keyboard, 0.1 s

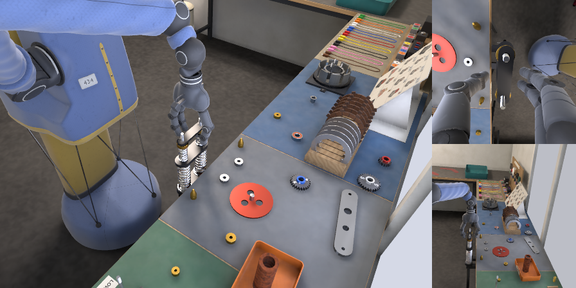R -51 645 747, 0 100 0, -83 0 56, 62, tips 0 -43 184, 15 42 184, -15 41 184. Base. Camera 782, 2 68 73, 100 -3 0

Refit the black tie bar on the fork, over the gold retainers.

> z86 thumb 0 -3 -1 index 0 3 -1 middle 0 4 -1
